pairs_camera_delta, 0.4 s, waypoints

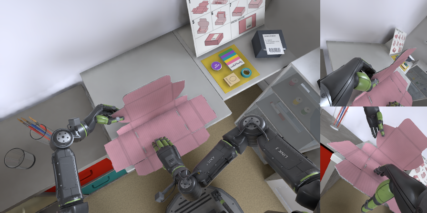R 7 203 896, -13 11 98, -48 -87 3, 96, tips 15 -12 123, 21 106 124, 4 106 125, -13 107 122, -28 104 102. L -149 37 821, 90 12 42, 12 85 -52, 0, tips 16 -39 124, 21 -53 124, 5 -52 123, -13 -50 121, -28 -53 109. Base. Camera 903, -2 -38 -92

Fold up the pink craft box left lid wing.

R: position x=+2 y=+4 z=+7 rotation rx=-1.9 ry=+1.0 rz=-0.7 grip=-8 thumb thumb_x=+0 thumb_y=+0 thumb_z=+0 index index_x=+0 index_y=+0 index_z=+0 middle middle_x=+1 middle_y=-14 middle_z=+2 ring ring_x=+0 ring_y=+0 ring_z=+0 little little_x=+0 little_y=+0 little_z=+0 | L: position x=-8 y=-10 z=+7 rotation rx=-5.9 ry=+2.0 rz=-0.8 grip=+11 thumb thumb_x=+0 thumb_y=+11 thumb_z=+0 index index_x=+0 index_y=-11 index_z=+1 middle middle_x=+0 middle_y=-11 middle_z=+1 ring ring_x=+0 ring_y=-13 ring_z=+0 little little_x=+0 little_y=-10 little_z=+0 | base forward=+0 left=+0 turn_left=+0.0
